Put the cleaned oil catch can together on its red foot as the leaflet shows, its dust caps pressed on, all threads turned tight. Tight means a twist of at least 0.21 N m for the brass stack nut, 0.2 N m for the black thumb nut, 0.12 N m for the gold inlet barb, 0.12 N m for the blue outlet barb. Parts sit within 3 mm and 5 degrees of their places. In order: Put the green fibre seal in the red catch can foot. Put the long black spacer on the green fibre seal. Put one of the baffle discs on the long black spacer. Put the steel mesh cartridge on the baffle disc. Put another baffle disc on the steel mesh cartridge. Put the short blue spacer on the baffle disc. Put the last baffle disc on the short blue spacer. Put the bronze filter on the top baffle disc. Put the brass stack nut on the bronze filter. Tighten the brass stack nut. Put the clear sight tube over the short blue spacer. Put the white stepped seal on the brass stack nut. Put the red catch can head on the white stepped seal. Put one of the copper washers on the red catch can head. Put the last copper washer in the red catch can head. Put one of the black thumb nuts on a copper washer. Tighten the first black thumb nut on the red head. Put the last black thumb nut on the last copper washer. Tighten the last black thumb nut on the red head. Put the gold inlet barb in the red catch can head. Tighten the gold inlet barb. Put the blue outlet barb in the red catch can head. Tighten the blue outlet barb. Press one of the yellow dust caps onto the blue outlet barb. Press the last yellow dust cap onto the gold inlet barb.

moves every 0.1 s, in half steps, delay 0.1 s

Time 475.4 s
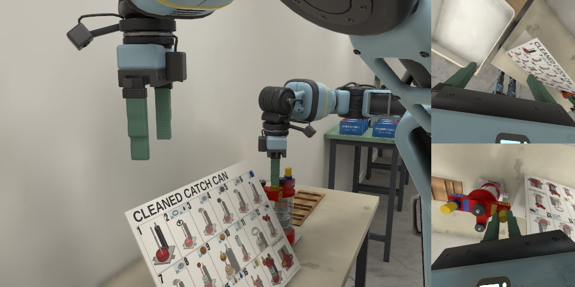C512 R537582491500600500490500400018e602533533 L478529374500600500511500599110e520482311

hold
hold
R500512500
R500506500
R500502500
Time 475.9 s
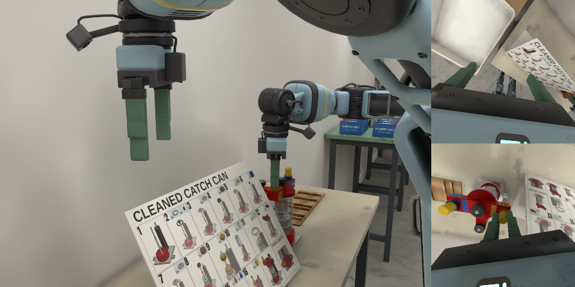C512 R537583491500600500490500400017e602534534 L478529374500600500511500599110e520482311

R500500500500500500513
hold
hold
hold
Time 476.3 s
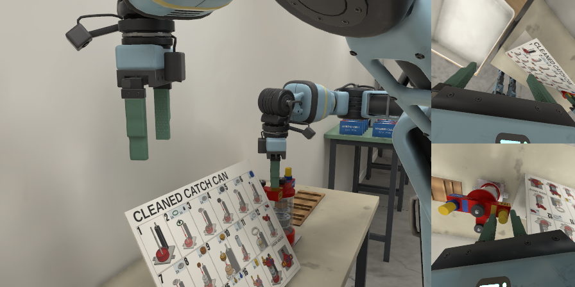C512 R537583491500600500490500400030e602534534 L478529374500600500511500599110e520482310

hold
hold
R520480498
R541458494
R560436485
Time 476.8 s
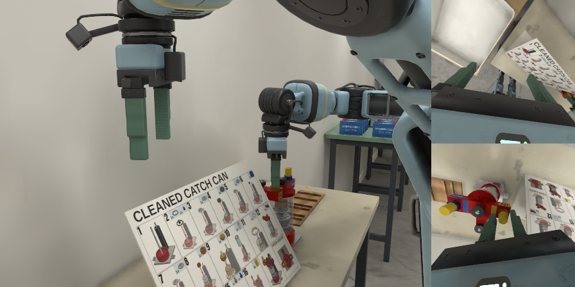C512 R539581491500600500490500400030e603533534 L478529374500600500511500599110e520482310

R569426477
R556434478
R539454483
R520476489e507482502
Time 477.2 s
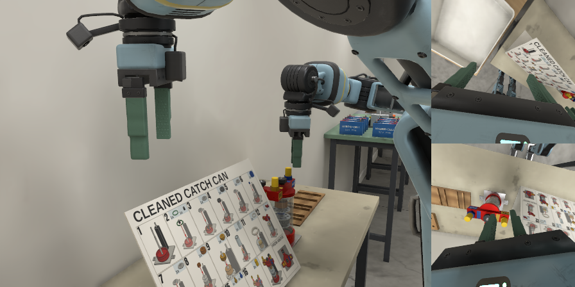C512 R551567488499600500490500400030e609527537 L478529374500600500511500599110e520482310

R507492496
hold
hold
hold
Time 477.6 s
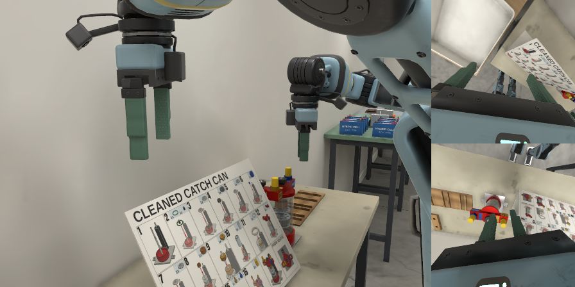C512 R554564486500600500490500400030e610525537 L478529374500600500511500599110e520482310

hold
hold
R500500500
hold
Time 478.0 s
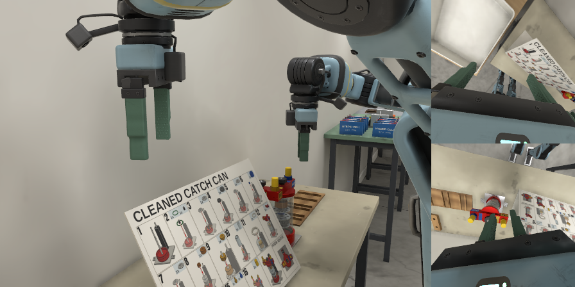C512 R554564486500600500490500400030e610525537 L478529374500600500511500599110e520482310

hold
hold
hold
hold
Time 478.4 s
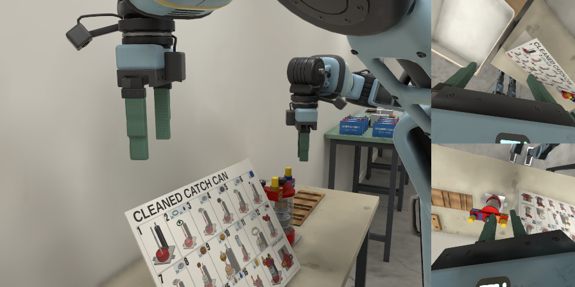C512 R554564486500600500490500400030e610525537 L478529374500600500511500599110e520482310

done
